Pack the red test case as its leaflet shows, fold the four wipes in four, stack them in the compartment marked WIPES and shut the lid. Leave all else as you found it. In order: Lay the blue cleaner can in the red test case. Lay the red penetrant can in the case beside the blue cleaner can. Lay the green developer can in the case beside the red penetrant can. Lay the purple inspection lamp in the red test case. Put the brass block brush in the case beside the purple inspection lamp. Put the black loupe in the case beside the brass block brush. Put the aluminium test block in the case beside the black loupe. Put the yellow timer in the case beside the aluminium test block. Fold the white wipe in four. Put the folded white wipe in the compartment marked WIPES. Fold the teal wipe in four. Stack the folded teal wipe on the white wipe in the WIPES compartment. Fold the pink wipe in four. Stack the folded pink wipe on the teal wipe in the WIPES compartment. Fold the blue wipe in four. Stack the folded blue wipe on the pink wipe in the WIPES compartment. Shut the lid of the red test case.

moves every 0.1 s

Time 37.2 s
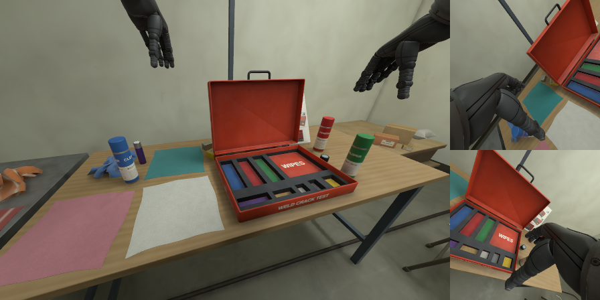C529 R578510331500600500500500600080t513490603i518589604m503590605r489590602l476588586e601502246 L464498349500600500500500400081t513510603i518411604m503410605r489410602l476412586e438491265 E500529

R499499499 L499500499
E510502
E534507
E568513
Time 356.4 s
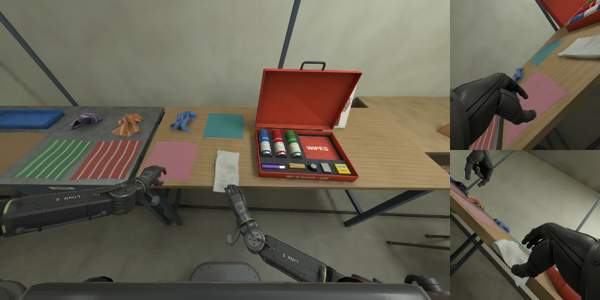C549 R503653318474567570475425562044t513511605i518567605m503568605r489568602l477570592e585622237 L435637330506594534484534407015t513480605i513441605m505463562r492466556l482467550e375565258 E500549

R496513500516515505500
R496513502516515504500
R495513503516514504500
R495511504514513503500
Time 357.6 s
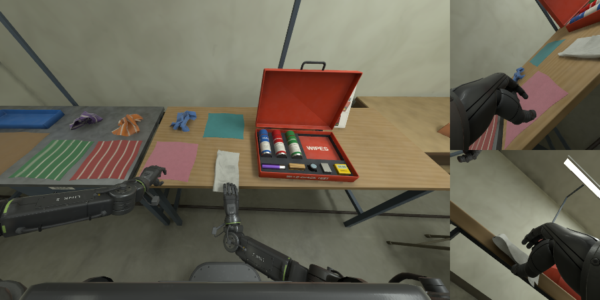C549 R501660327491542590496409542044t513511605i518567605m503568605r489568602l477570592e563628243 L435637330506594534484534407015t513480605i513441605m505463562r492466556l482467550e375565258 E500549

R500500510
Re499498509
hold
hold
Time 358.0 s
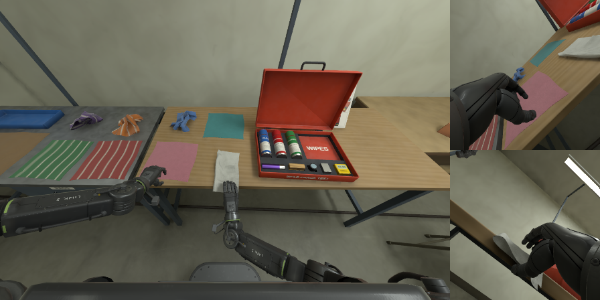C549 R501660330491542590496409542044t513511605i518567605m503568605r489568602l477570592e563628245 L435638330506594534484534407015t513480605i513441605m505463562r492466556l482467550e375565258 E500549

hold
hold
R501500501
R501500503
R501499505
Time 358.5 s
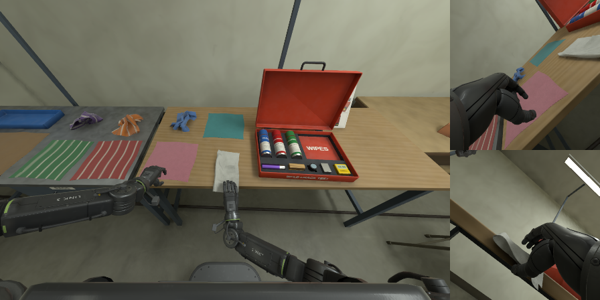C549 R501660330491542590496409542044t513511605i518567605m503568605r489568602l477570592e563627246 L435638330506594534484534407015t513480605i513441605m505463562r492466556l482467550e375565258 E500549

R501499505
hold
hold
R501500500
Rt500505500i500495500m500495500r500495500l500495500
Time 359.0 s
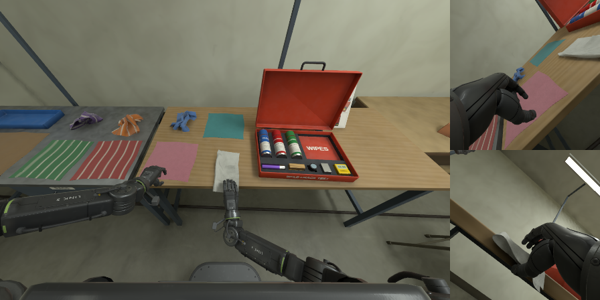C549 R501660332491542590496409542044t513511605i518567605m503568605r489568602l477570592e562627247 L435638330506594534484534407015t513480605i513441605m505463562r492466556l482467550e375565258 E500549

hold
Rt500505500i500495500m500495500r500495500l500495500
Rt500504500i500495500m500495500r500495500l500495500
Rt500504500i500495500m500496500r500494500l500495500
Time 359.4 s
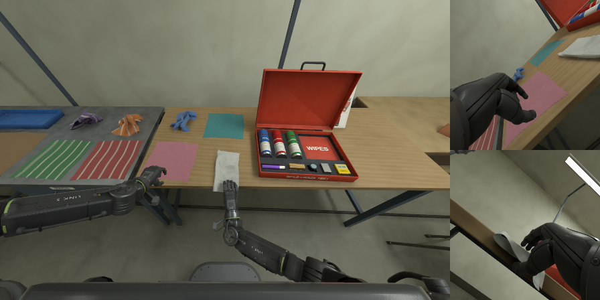C549 R501660332491542590496409542032t513517605i518561605m503561605r489562602l477563592e562627247 L435638330506594534484534407015t513480605i513441605m505463562r492466556l482467550e375565258 E500549

Rt500504500i500495500m500495500r500494500l500495500
Rt500505500i500495500m500495500r500494500l500495500
Rt500505500i500495500m500495500r500494500l500495500
Rt500505500i500495500m500495500r500494500l500495500
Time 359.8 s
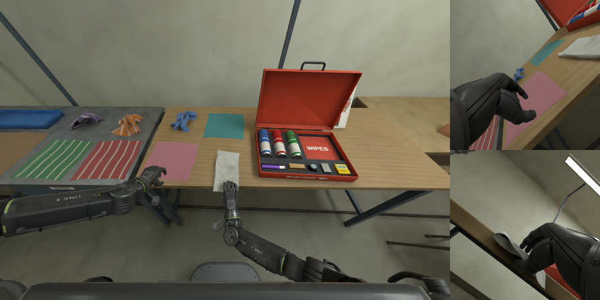C549 R501660332491542590496409542021t513522605i518555605m503555605r489554603l476557592e562627247 L435638330506594534484534407015t513480605i513441605m505463562r492466556l482467550e375565258 E500549

Rt500505500i500495500m500495500r500494500l500495500
Rt500505500i500495500m500495500r500494500l500495500
Rt500506500i500495500m500495500r500494500l501495500
Rt500507499i500495500m500495500r500494499l501495500
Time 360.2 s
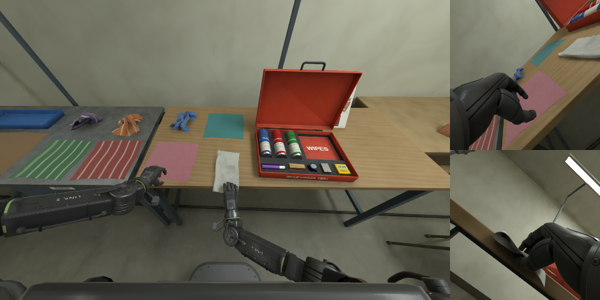C549 R501660332491542590496409542011t513526605i518549605m503549605r489547603l477550592e562627247 L435638330506594534484534407015t513480605i513441605m505463562r492466556l482467550e375565258 E500549

Rt500508499i500494500m500495500r500494499l500495500
Rt500509499i500494500m500495500r501493499l500495500
Ri500492498m500494499r501493499l500495500
Rt500509499i500491497m500493499r501495499l500495500
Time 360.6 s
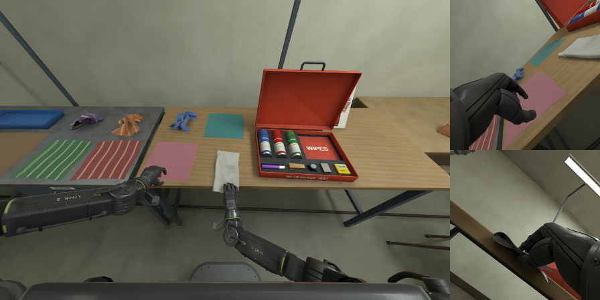C549 R501660332491542590496409542005t513528606i518546607m503546606r489544604l477544592e562627247 L435638330506594534484534407015t513480605i513441605m505463562r492466556l482467550e375565259 E500549

Rt500510499i499496499m501492499r501497498l500496500
Rt500512498m501497498
Rt500513497i499495498m501495497r501497498
R501502502t501517494i499491497m501492496
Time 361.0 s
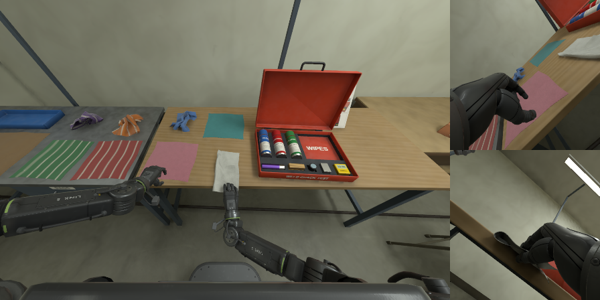C549 R501660332491542590496409542002t512531606i518546607m503546607r489544603l476540592e562627247 L435638331506594534484534407015t513480605i513441605m505463562r492466556l482467550e375565259 E500549

Rt502523491i499487495m501490496
Rt502525490i498486495m501489496
R501502502r500496498
R501502502m500489495
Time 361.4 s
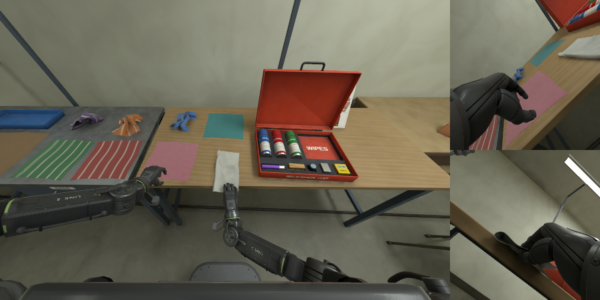C549 R501660332491542590496409542000t513533606i518544606m503545608r489543602l477540592e562627247 L435638331506594534484534407015t513480605i513441605m505463562r492466556l482467550e375565259 E500549

R501502501
hold
R501502500t503523491i499487495
R501502499
R501502498
hold
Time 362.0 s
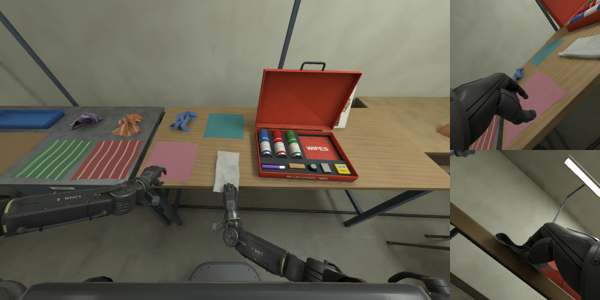C549 R500659331491542590496409542000t511534605i516545606m501545607r489542602l477540592e563627247 L435638330506594534484534407015t513480605i513441605m505463562r492466556l482467550e375565258 E500549

R502503497i501486495
hold
R501503497
R501502497t503523491m503489495
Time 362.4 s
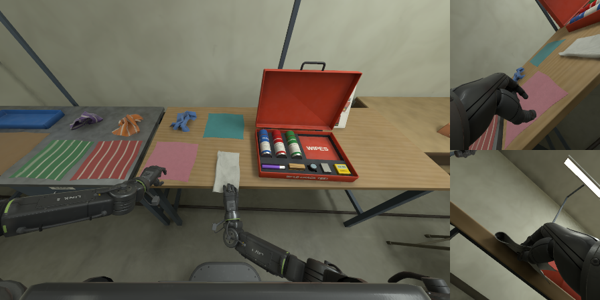C549 R501659330491542591496409541000t512535605i520543606m501545608r489542602l477540592e563627246 L435638330506594534484534407015t513480605i513441605m505463562r492466556l482467550e375565258 E500549

Rm503488495
hold
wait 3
R501500499
R501498499
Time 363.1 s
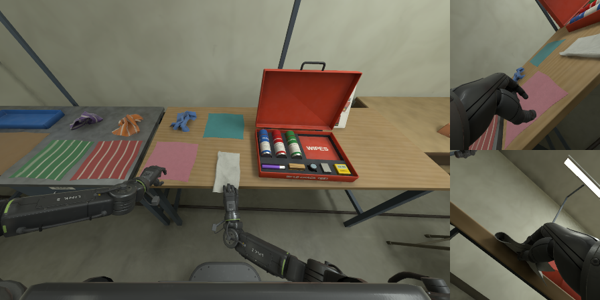C549 R501659330491542590496409542000t512535605i520543606m501546608r489540601l477540592e563627246 L435638330506594534484534407015t513480605i513441605m505463562r492466556l482467550e375565258 E500549

R501495499
R501491500499500500500
R501487502496500500500
R501483504493501500500t503520493i496489496
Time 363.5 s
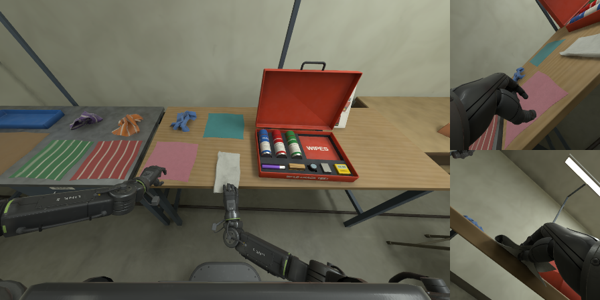C549 R501657330492543590496410543000t512535605i520543606m502543607r490540601l477540592e564627245 L435638330506594534484534407015t513480605i513441605m505463562r492466556l482467550e375565258 E500549

R501481507489501499500t502514495i497492497m502492496r500501501
R501478509487501499500t502512496i498492497m502493496
R501476512485500499500t503513496
R502476513483500499500m501492496
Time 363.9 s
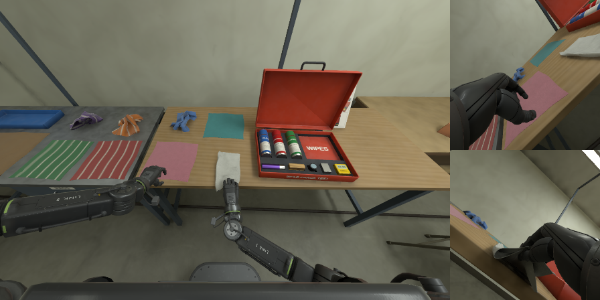C549 R501652332493554584495416554000t511535605i519543606m503543608r489541602l477540592e566627242 L435638330506594534484534407015t513480605i513441605m505463562r492466556l482467550e375565258 E500549

R502476514483500499500r500499500
R502477515483501499500
R502479517483501499500
R502482520483501499500
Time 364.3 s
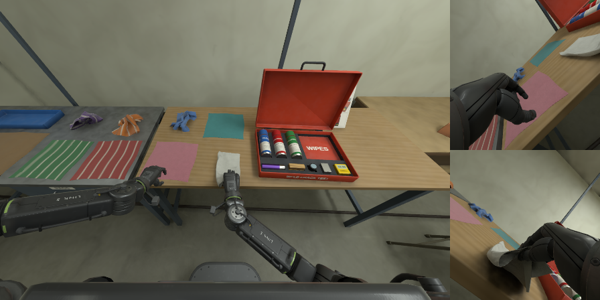C549 R501644338495571570495430571000t511535606i519543606m502543608r489540602l477540592e564628243 L435638330506594534484534407015t513480605i513441605m505463562r492466556l482467550e375565258 E500549

R502484521484501499500r500499500
R502485522484501499500
R502486523484501499500
R503486523483501499500
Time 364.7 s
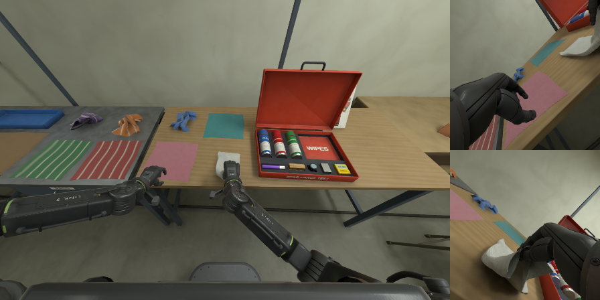C549 R502640344496581558495442581000t511535606i519543606m502543608r489539602l477540592e562626251 L435638330506594534484534407015t513480605i513441605m505463562r492466556l482467550e375565258 E500549

R503486523483501499500r500499500
R503487523483501499500
R503491524484501499500t503516495i498490496
R503495524484501499500t503514495i498491496r500499500
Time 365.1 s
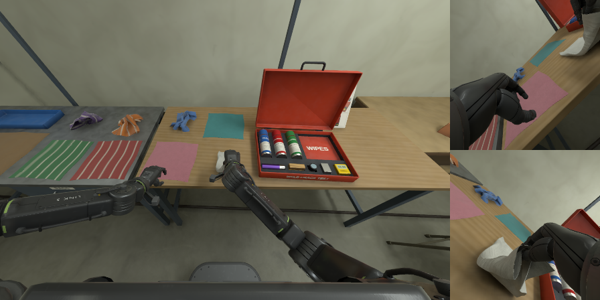C549 R503636352498592539496461592000t511535606i518543606m502543608r489538602l477540592e558623262 L435638330506594534484534407015t513480605i513441605m505463562r492466556l482467550e375565258 E500549

R503500523484502500500t503516495i498490496
R503504523484502500500t503517494i499488496m502491496r500499499
R503507523484502500500t504519493i499487495m502490495
R503509523484502500500t504521492r501499499
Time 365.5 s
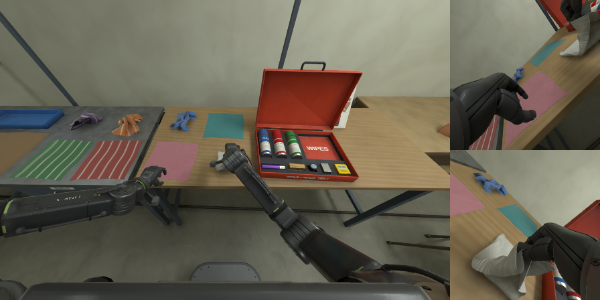C549 R503638360499598522498478598000t511535606i519543606m503543608r489537601l477540592e554619272 L435638330506594534484534407015t513480605i513441605m505463562r492466556l482467550e375565258 E500549

R503511523484502500500t504524490i498486494m501489494
R502512523484502500500
R503513522485502500500t504523491
R503513520486502500500r500501500e487476528
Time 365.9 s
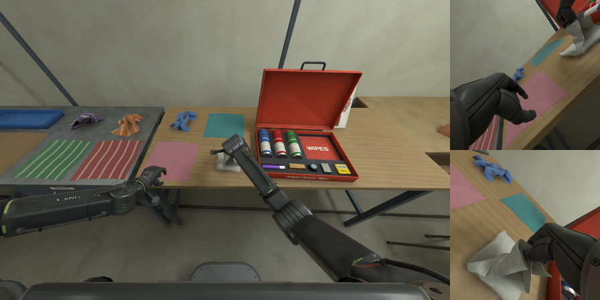C549 R504642367500600503500497600000t510535605i515544606m504543608r490536601l477540592e548612281 L435638330506594534484534407015t513480605i513441605m505463562r492466556l482467550e375565258 E500549

R503514518488502500500e491475528
R503514517489502500500e493474527
R503513514491501500500e494475523
R503510511493501500500e494479518
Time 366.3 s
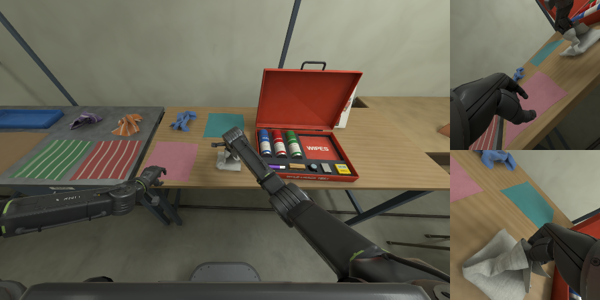C549 R505646372500600491502509600000t510535605i515544606m504543608r490537601l477540592e546604290 L435637330506594534484534407015t513480605i513441605m505463562r492466556l482467550e375565257 E500549

R502506507e496486512
Re497492506
Rt504518494i502488496m499491495r499501501
Rt503513496i502491497m499492496r499502501
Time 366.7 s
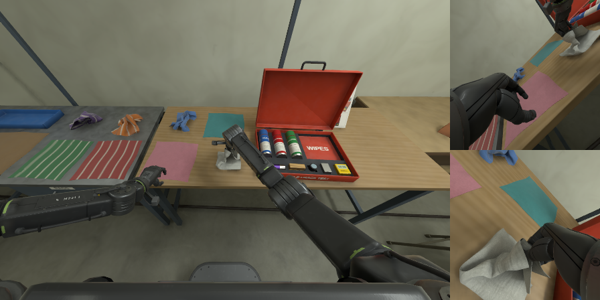C549 R505649374500599486502514599000t511535606i516544606m503544608r490538601l477540592e545601293 L435637330506594534484534407015t513480605i513441605m505463562r492466556l482467550e375565257 E500549

hold
Rr500500501
Rr500499500
hold
Rr500499499
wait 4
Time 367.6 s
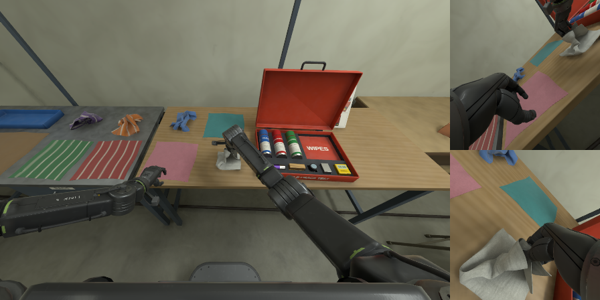C549 R505649375500599486502514599000t511535606i518544606m502542607r490538601l477540592e545601293 L435637330506594534484534407015t513480605i513441605m505463562r492466556l482467550e375565257 E500549

R501498499e500503501 Le499503499
Re501505502
Re501508502 L501498499e498506497
Re501509502 Le498506497
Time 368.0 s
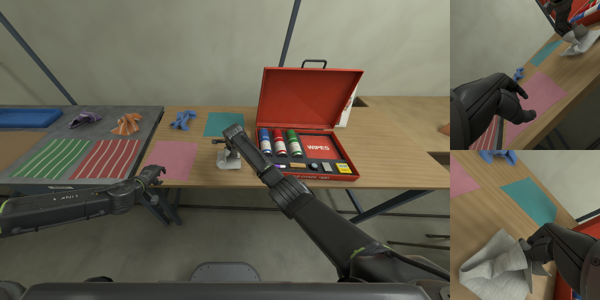C549 R505646375500599486502514599000t511535606i518544606m502542607r490538601l477540592e545600293 L435635330506594534484534407015t513480605i513441605m505463562r492466556l482467550e375563257 E500549

Re501511502 Le498508496
Re501512503 Le498510495
Re501513503 Le498511495
Re501514503 Le497512494
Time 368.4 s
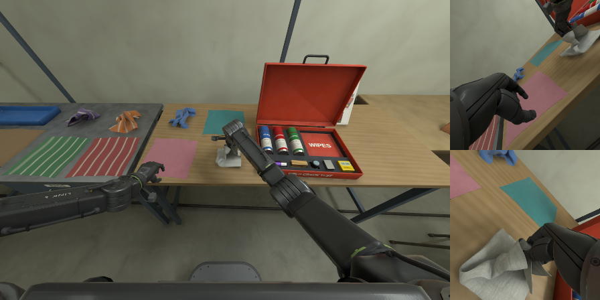C549 R505641375500599486502514599000t511535606i518544606m502542607r490538601l477540592e546599293 L435630330506594534484534407015t513480605i513441605m505463562r492466556l482467550e374561255 E500549

Re501515504 Le497513494
Re501515504 Le497514494
Re502515505 Le497514493
R501498499e512507511 Le498515493
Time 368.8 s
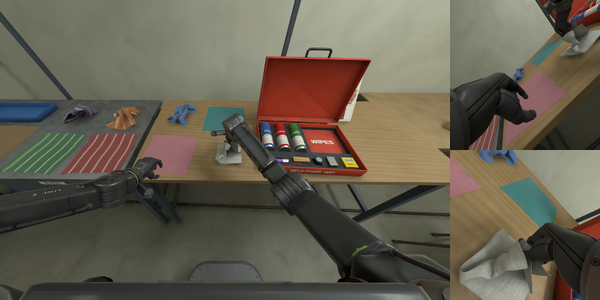C549 R505635375500599486502514599000t511535606i518544606m502542607r490538601l477540592e547598294 L435624330506594534484534407015t513480605i513441605m505463562r492466556l482467550e373559253 E500549

Re521500516 Le498515494
Re524494518 Le498515494
Rt502516495i499490496e522493517 Le498515494
R502500499t502518494i499489496m502492496e518493514 Le499515495
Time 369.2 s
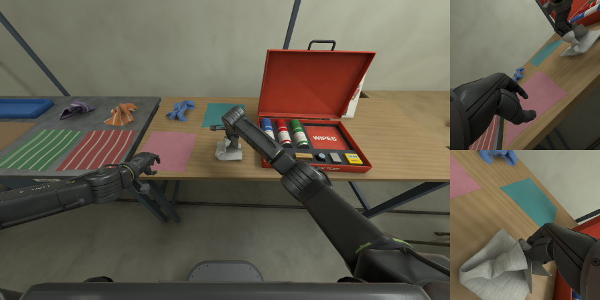C549 R505628375500599487502513599000t511534606i518543606m502542607r490538601l477540592e553591300 L435617330506594534484534407015t513480605i513441605m505463562r492466556l482467550e372557250 E500549

Rt503520493i499488495e514495512 Le499514495
Rt502518494i499489496e510496510 Le499513496
Rt502516495i498490496m501493496e508497508 L501500499e499511497
Rt501514496i498491497 Le500510498
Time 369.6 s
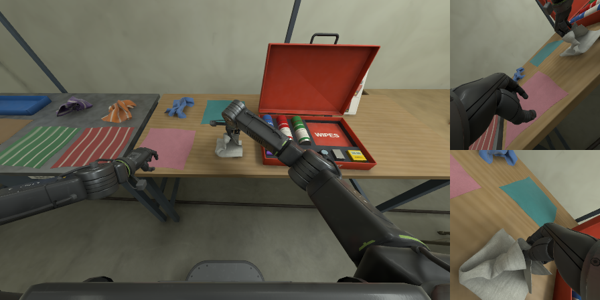C549 R505622375500599487503513599000t512534606i519543606m503542607r490538601l477540592e558584303 L435611330506594534484534407015t513480605i513441605m505463562r492466556l482467550e372555248 E500549

hold
R501500499e502498503 Le500506499
Re502497503
hold
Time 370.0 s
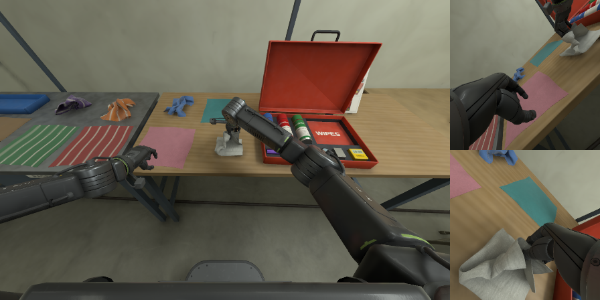C549 R505620375500599487502513599000t512535606i520543606m503542607r490538601l477540592e559581304 L435609330506594534484534407015t513480605i513441605m505463562r492466556l482467550e372555248 E500549

hold
hold
hold
R501501500498500500500
R501503501495500500500e493492504
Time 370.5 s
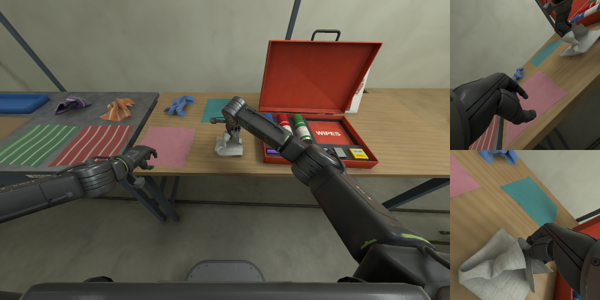C549 R505620375500599485502515599000t512535606i520543606m503542607r490538601l477540592e559581305 L435609330506594534484534407015t513480605i513441605m505463562r492466556l482467550e371556247 E500549

R501505504492500501500e489486506
R501507506490500501500e484482508
R501508507488500501500e478480508
R502508508488500500500t502516495i497491496e473478507
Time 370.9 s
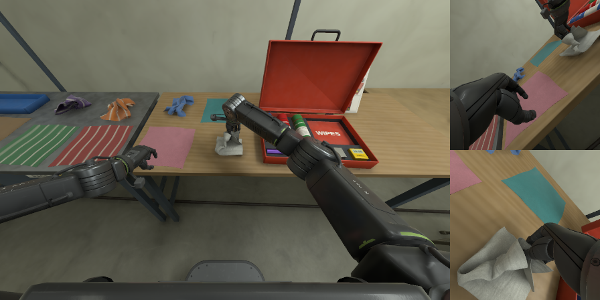C549 R505623377499596473502527596000t512535606i520543606m503542607r490538601l477540592e555576307 L435609330506594534484534407015t513480605i513441605m505463562r492466556l482467550e371556247 E500549

R502508508487500500500t502518494i497490496e464477505
R502508508488500500500t502519493i497488495m501492495e455476503
R502507507489500501500t503521493i498487495m501491496
R502505503492500500500t503522491i499486494m501491495r500499500
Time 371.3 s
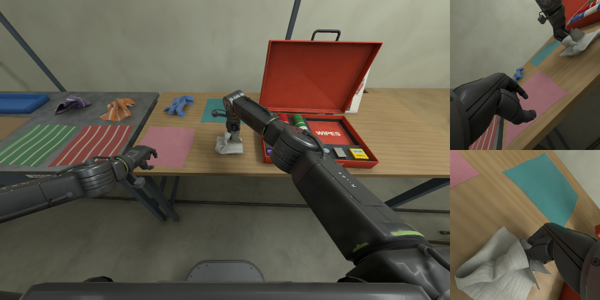C549 R505625379499592460502540592000t510535605i516544606m502542607r490538601l477540592e542568308 L435609330506594534484534407015t513480605i513441605m505463562r492466556l482467550e371556247 E500549

Rt504524490i500484493m502490495
R503501497
Rt504521492i500486494m502491495
Rt502516495i499489496m501492496
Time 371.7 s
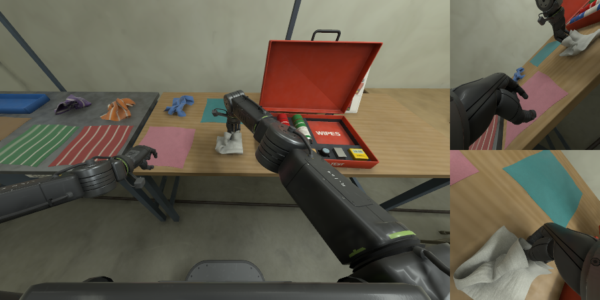C549 R506626379499591458502542591000t512536606i519544606m502542607r490537601l477540592e532565307 L435609330506594534484534407015t513480605i513441605m505463562r492466556l482467550e372556248 E500549

Rt502514496i498490497
Rm502493497
hold
hold
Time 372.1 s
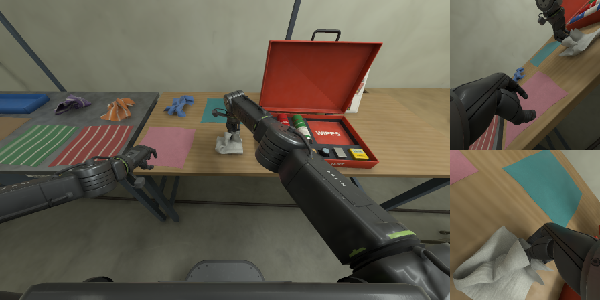C549 R506626379500591458502542591000t512535606i518544606m503542607r490537601l477540592e532565306 L435609330506594534484534407015t513480605i513441605m505463562r492466556l482467550e372556247 E500549

hold
hold
hold
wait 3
Rt502511496i500493497m501496497r500503501l500502500
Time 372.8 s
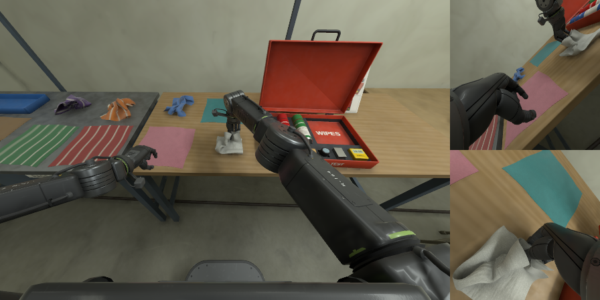C549 R506626379500591458502542591000t512535606i518544606m503542607r490537601l477540592e532565306 L435609330506594534484534407015t513480605i513441605m505463562r492466556l482467550e372556247 E500549

Rt501499499i501504500m500507499r498513502l498508501
Rt501485499i500516500m500520500r499519501l499521501
Rt501482499i500520501m500519499r499521500l500521500
Rt501483499i499518499m501514498r501512499
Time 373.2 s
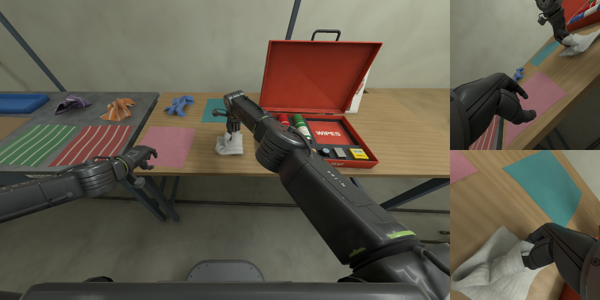C549 R506626379500591458502542591012t512528605i518551607m503554607r488552603l475554593e532565306 L435609330506594534484534407015t513480605i513441605m505463562r492466556l482467550e372556247 E500549

Rt500491499i499509498r501509499l501507499
Rr501505500l501504499
Rm500501500
hold
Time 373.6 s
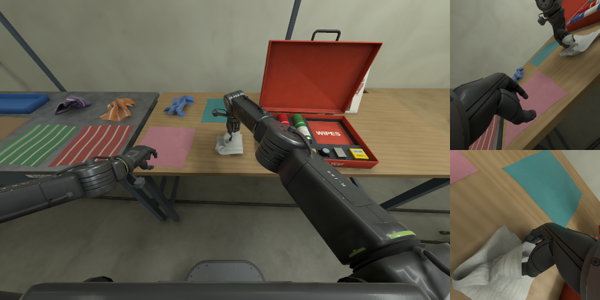C549 R506626379500591458502542591036t513515604i517564605m504563605r489564602l477566592e532565306 L435609330506594534484534407015t513480605i513441605m505463562r492466556l482467550e372556247 E500549

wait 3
R501498498
R501497498502500501500e513504504
R501497499503500500500e522506503
R502497499504500500500e528507504
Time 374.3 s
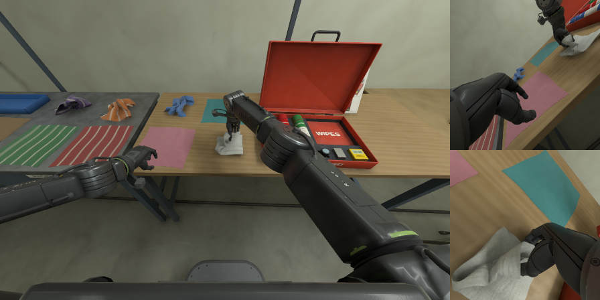C549 R506626380500592460502540592036t513515604i517564605m504563605r489564602l477566591e535566307 L435609330506594534484534407015t513480605i513441605m505463562r492466556l482467550e372556248 E500549

R502498500506500500500e527505504
R502498501507500500500
R502497502509500500500
R501496503510500500500
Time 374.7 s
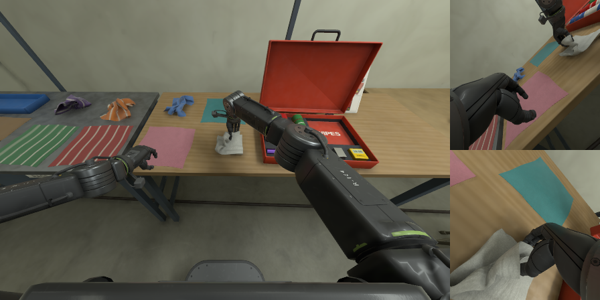C549 R506625381500595468502532595036t513515604i517564605m504563605r489564602l477566591e544567308 L435609330506594534484534407015t513480605i513441605m505463562r492466556l482467550e372556247 E500549

R501494504511500501500
R501491505511500501500
R501489505511500500500
R501488504511500500500
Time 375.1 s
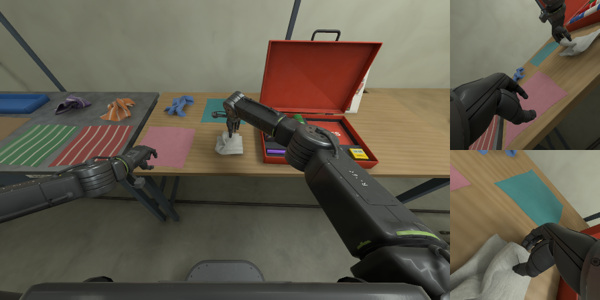C549 R506623383500598480502520598036t513515604i517564605m504563605r489564602l477566591e551568309 L435609330506594534484534407015t513480605i513441605m505463562r492466556l482467550e371556247 E500549

R501488503511500500500
R501487502511500500500
R502486500511500500500
R503485496510499500500
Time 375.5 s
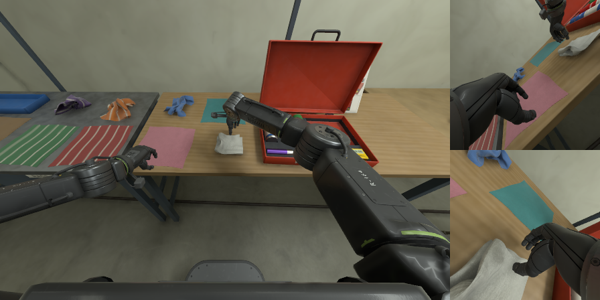C549 R506619385500600492502508600036t513515604i517564605m504563605r489564602l477566591e556567309 L435609330506594534484534407015t513480605i513441605m505463562r492466556l482467550e372556247 E500549

R504484493510499500500
R504483491509499500500
R504482490509499500500
R504482490509499500500
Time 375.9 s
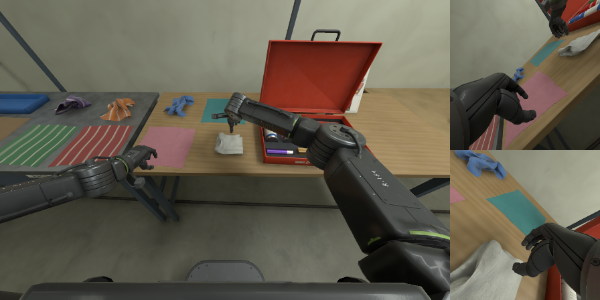C549 R507613383500600503501497600036t513515604i517564605m504563605r489564602l477566591e564566308 L435609330506594534484534407015t513480605i513441605m505463562r492466556l482467550e371556247 E500549

R504486491508499500500
R503491494
Re502496501
hold
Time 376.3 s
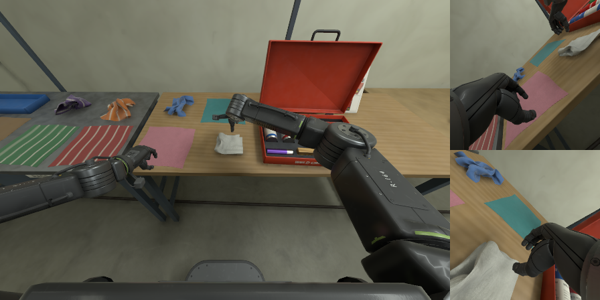C549 R507610381501600509500491600036t513515604i517564605m504563605r489564602l477566591e568565308 L435609330506594534484534407015t513480605i513441605m505463562r492466556l482467550e371556247 E500549

hold
hold
R501504498
R501508496499500501500
